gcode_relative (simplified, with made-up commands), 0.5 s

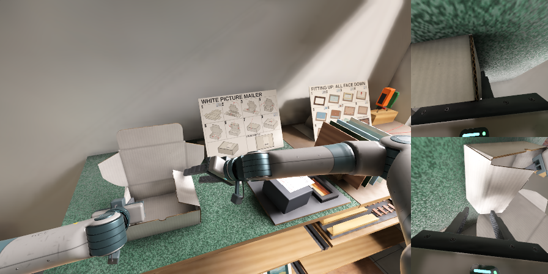R 630 -134 89, 63 53 -57, 1 73 68, 64. L 634 105 26, 81 -2 -59, 3 100 0, 9. Base. Camera 139 -27 573, 81 -24 -53, -29 -96 0

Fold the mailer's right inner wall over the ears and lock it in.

T1 G91 G1 X1.9 Y14.4 Z-19.1 A-15.2 B-7.5 C-3.9 S56.3
T2 G91 G1 X0.2 Y0.3 Z-0.1 A0.0 B0.0 C0.0 S4.3
